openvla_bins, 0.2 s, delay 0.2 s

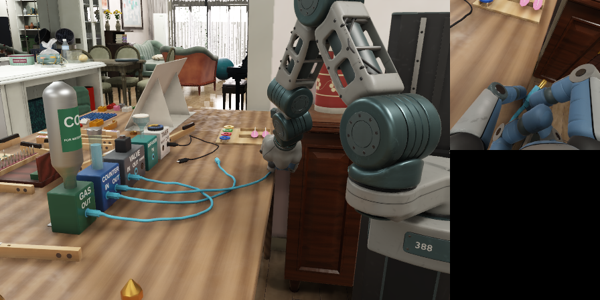R 149 40 1134, -2 40 92, 83 52 -21, 0, tips 0 -10 158, 21 0 125, 0 9 155, 24 0 98. Base. Camera 380, 0 -96 -29

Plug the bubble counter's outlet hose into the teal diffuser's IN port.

127 126 128 122 130 114 1 128 129 127 128 128 128 128 128 128 128 128 128 128 128 128
